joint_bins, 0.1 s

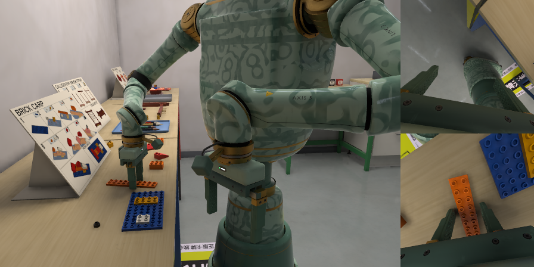R joints 35 46 -73 110 73 -95 -43, 317 -209 14, 0 -1 -100, 72 70 0, 49. L joints 39 56 -63 121 90 -105 92, 336 256 107, 0 0 -100, 0 -100 0, 110. Torso joints 453. Base. Camera 678 628 410, -57 -78 -26, -80 59 -2

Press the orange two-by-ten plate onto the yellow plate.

128 129 128 128 128 128 127 20 128 128 128 128 128 128 128 255 128 128 128 128
